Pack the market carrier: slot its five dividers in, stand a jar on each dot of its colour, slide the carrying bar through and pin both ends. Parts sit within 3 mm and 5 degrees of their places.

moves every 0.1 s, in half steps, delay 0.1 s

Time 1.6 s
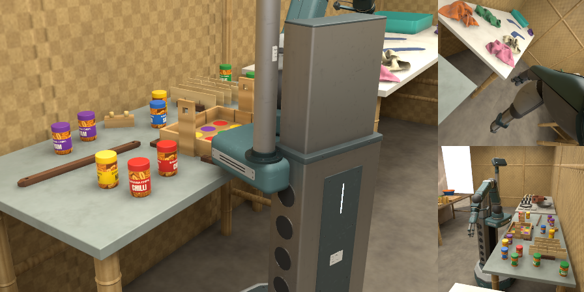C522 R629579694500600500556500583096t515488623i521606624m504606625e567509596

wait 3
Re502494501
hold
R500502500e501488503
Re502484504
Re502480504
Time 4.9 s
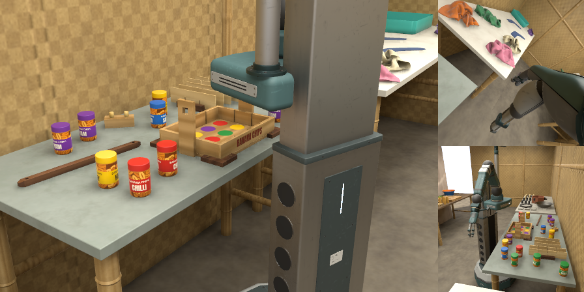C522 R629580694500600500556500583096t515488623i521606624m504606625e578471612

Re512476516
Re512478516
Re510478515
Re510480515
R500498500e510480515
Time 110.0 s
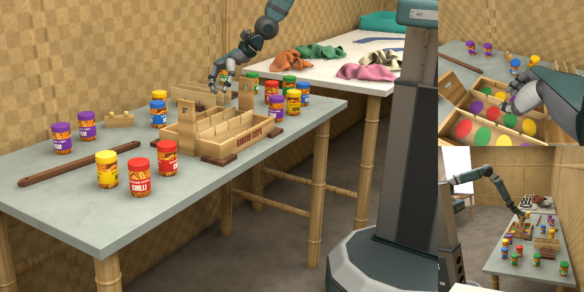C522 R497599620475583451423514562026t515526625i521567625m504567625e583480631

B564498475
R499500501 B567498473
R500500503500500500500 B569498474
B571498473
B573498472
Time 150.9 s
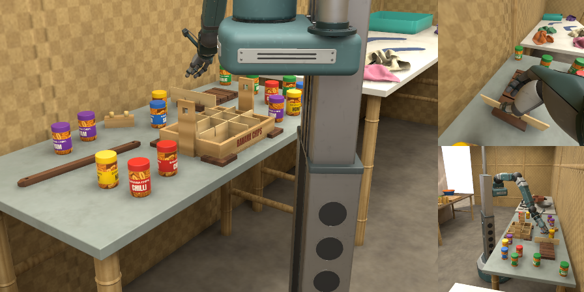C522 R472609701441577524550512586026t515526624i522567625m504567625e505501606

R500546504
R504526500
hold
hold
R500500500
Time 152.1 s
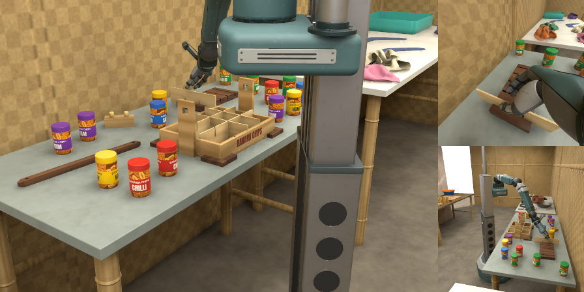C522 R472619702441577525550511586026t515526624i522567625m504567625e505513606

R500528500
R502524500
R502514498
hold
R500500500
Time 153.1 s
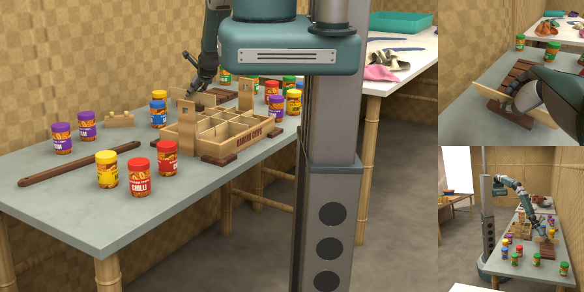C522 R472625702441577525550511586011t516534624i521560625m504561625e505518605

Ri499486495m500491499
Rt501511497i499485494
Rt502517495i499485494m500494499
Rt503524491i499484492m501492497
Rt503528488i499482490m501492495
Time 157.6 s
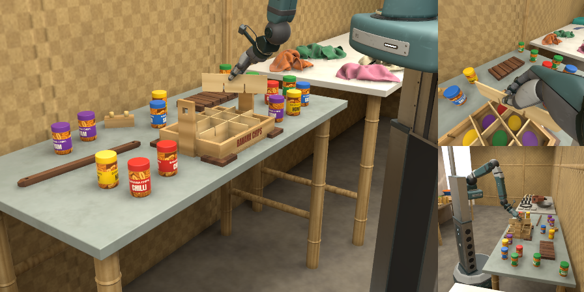C522 R511594639436577500513511599000t517540625i521553623m504553623e559468590

B497501505
B510501503
B521501502
B532501501
B542501500
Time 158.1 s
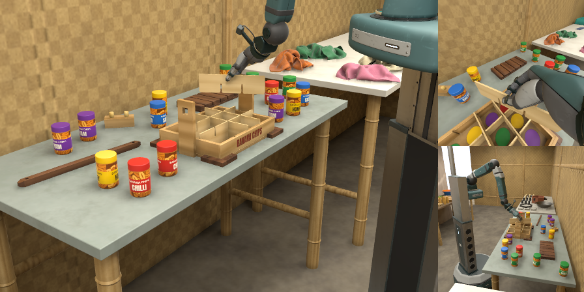C522 R504594636436577499511511599000t517540625i521553623m504553623e552468587

B552501499
B559501499
B563501498
B566500498
B567500498
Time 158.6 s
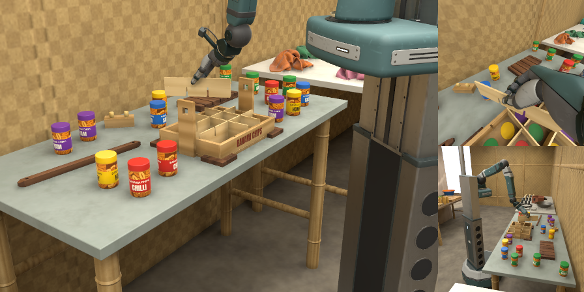C522 R474594626436577499511511599000t517540625i521553623m504553623e522468577

B567500500
B564500501
B559500500
B551500500
B542500500
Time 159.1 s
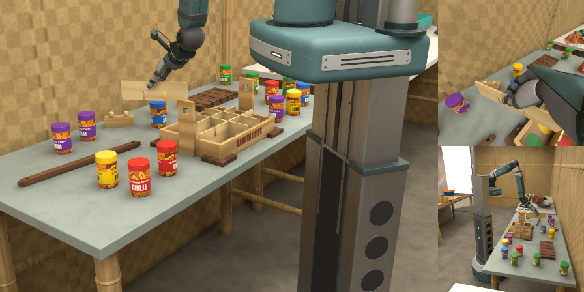C522 R442594616436577499511511599000t517540625i521553623m504553623e491468567

B532500500
B522500500
B510500500
hold
hold
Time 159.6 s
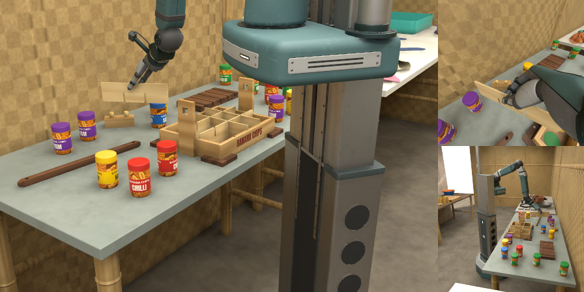C522 R433594614436577499512511599000t517540625i521553623m504553623e482468564

hold
hold
hold
hold
hold
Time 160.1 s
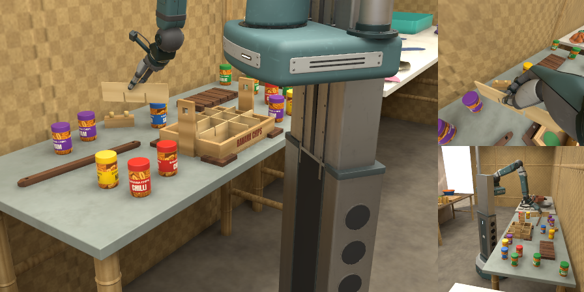C522 R433594613436577499511511599000t517540625i521553623m504553623e482468564

R524500495500504500500
R552500490500508500500
R579498486501512502500
R596498484501516502500
R607498482501518502500
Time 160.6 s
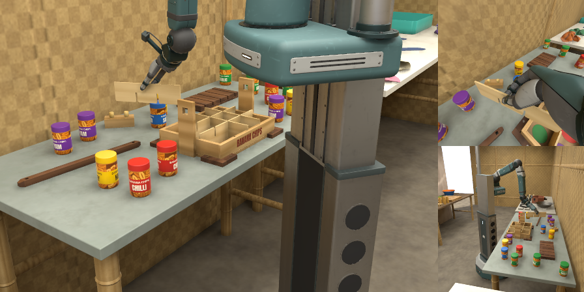C522 R448594610435576505520510598000t517540625i521553623m504553623e487466567

R609500481500520500500
R611500481500522500500
R609500482502522500500
R605508483502522500500
R596520484502522500500
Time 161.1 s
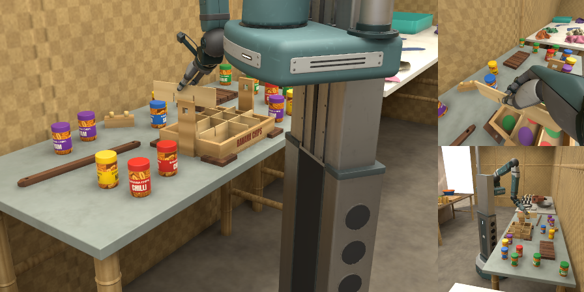C522 R477594606437575518538510592000t517540625i521553623m504553623e500466573

R573540486500518500500
R545556492500512500500
R521558497
R508548500
R504528501
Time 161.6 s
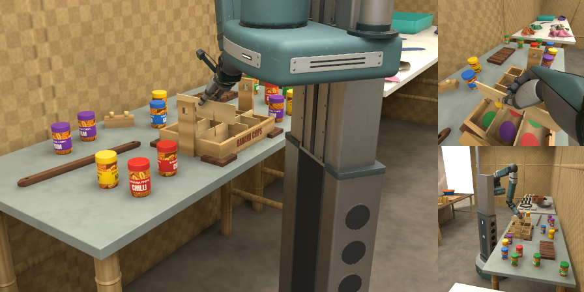C522 R488607604438575524546510588000t517540625i521553623m504553623e504480581

R502508500
hold
hold
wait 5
R498504500
R496508499
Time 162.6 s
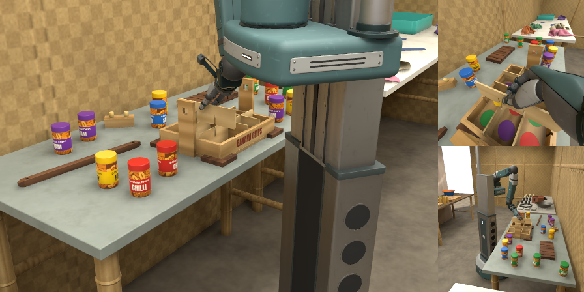C522 R488608604438575524546509588000t517540625i521553623m504553623e504482582

R498516500
R498520500
R500520498
R500516500
R500512500
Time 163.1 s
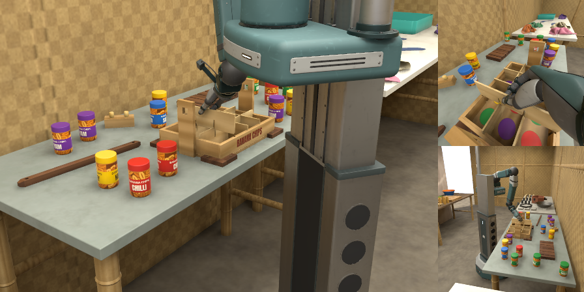C522 R488612604438575524546510588000t517540625i521553623m504553623e504486583

R500510500
hold
hold
hold
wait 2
R500508498
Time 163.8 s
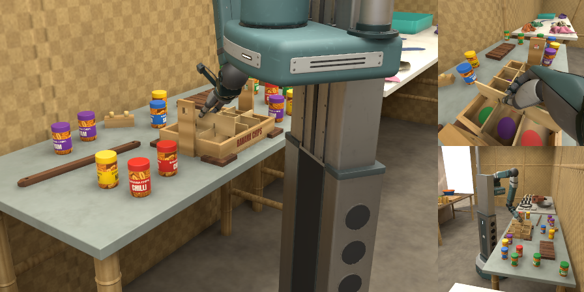C522 R488614604438575524546510588000t517540625i521553623m504553623e504488583

R500518498500500500500
R500528500
R500534500
R500534498
R500530498
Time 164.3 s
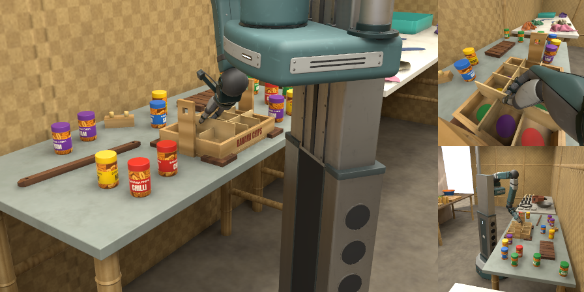C522 R488620604438575524546510588000t517540625i521553623m504553623e503495584

R500522500502500500500
R500516500
R500508500
hold
hold
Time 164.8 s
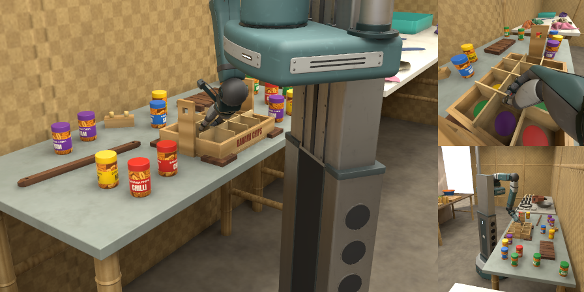C522 R488624604438574525546509588000t517540625i521553623m504552623e503499585

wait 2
Rt501514495i500496498m500500501
Rt499500500i500499500m500499500
Rt500498500i500502500m500502500
Rt500496500i500503500m500503499
Rt500488499i500512501m500511500
Rt499475499i500526502m500524501
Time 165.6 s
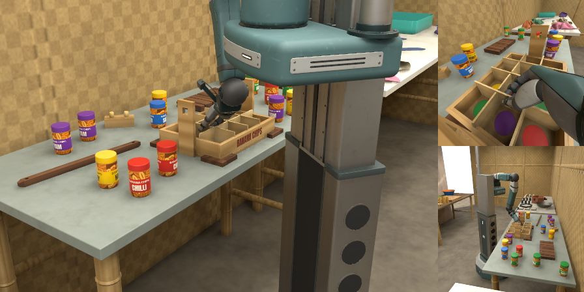C522 R488625604438575524546509588005t517536625i521556623m504556623e503500585

Rt499473500i500528502m500526502
Rt499482500i500517501m500519501
Ri500506500
Rm500504500
R501500502m500504500
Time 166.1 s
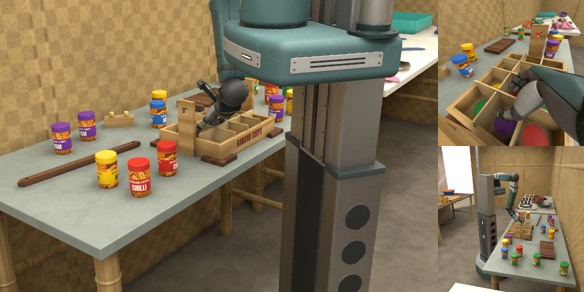C522 R488625604438575524546509588059t516509625i521584626m504582625e503500585

Rm500504500
Rm500505500
hold
R500486500
R500464500
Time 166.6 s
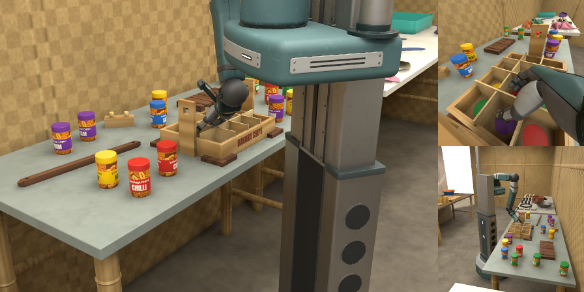C522 R488625604438575525546509588061t515508625i521584626m504585626e503499585

R493444503500498500500m500500499
R483428504499496498500m500498500
R459432509497488495500
R428454518497478493500
R407478521496472489500
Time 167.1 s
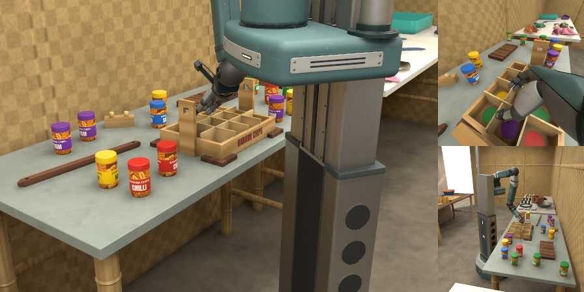C522 R482609605438576520540509591061t515508625i521584626m504585625e499481580

R395492517496470489500
R394498506497468487500
R397500492499466487500
R400500481499466487500
R402502471501468488500
